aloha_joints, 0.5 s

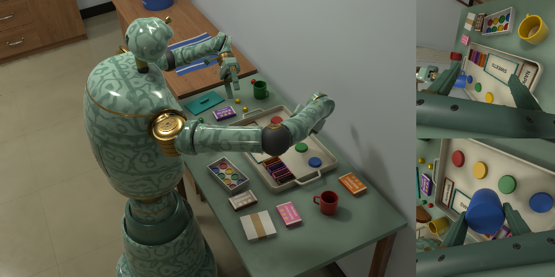R joints 108 43 -112 79 -72 75 -34, 562 -202 939, -6 50 -86, 57 -69 -44, 60. L joints 56 36 -40 110 132 -96 85, 428 54 1004, -20 -80 -57, -5 59 -81, 84. Torso joints 285. Base. Camera -180 -1286 2110, 25 70 -67, 90 -42 -10
[0.985, 0.625, -0.705, 1.919, 2.304, -1.667, 1.480, 0.77, 1.880, 0.757, -1.954, 1.380, -1.250, 1.311, -0.594, 0.54, 0.285, 0.000, 0.000, 0.000]

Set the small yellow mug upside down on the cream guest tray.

[1.085, 0.540, -0.863, 2.156, 2.073, -1.979, 1.156, 0.77, 1.964, 0.565, -2.216, 1.250, -1.522, 1.334, 0.097, 0.47, 0.285, 0.000, 0.000, 0.000]
